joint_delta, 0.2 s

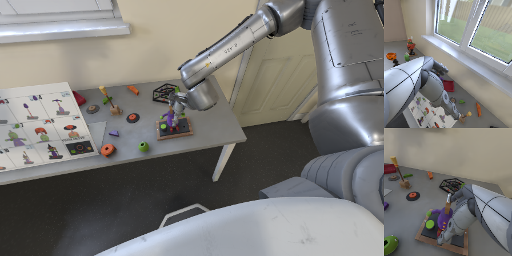R joints 103 54 -108 125 -140 50 -41, 546 -66 101, 5 46 -88, 98 -18 -3, 69, tips 9 -7 134, 16 110 135, 7 47 79, -11 44 70. L joints 68 88 -21 107 -106 88 -77, 601 351 473, 54 -45 -71, -61 -79 5, 104, tips 9 10 133, 25 -112 135, 6 -113 135, -11 -113 131. Torso joints 621. Base. Camera 126 -21 552, 57 -19 -80, -31 -95 0

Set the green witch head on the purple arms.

R500500500500500500500502t499497499i500502499m500500501r500499501 B500500500
